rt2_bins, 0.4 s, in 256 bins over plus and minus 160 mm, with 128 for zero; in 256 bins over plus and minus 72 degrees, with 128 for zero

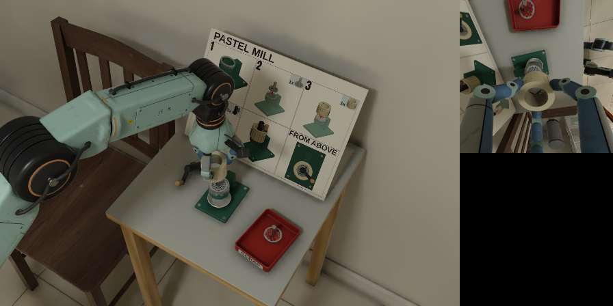R 599 -5 169, 3 0 -100, -90 44 -2, 48, tips 0 -32 146, 27 17 146, -29 17 146. Base. Camera 136 -567 1128, 42 46 -79, 74 -67 0

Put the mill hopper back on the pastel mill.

0 135 125 98 128 130 142 195 128 128 128 129 127 128 128 128 128 128 128 128
